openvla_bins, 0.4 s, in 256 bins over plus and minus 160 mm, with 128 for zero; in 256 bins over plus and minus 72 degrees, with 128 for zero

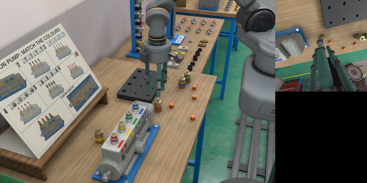R 75 -8 1158, 3 83 55, -13 -54 83, 41. Base. Camera 1512, -3 -83 -56

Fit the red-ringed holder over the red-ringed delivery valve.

132 137 143 128 130 130 81 128 128 128
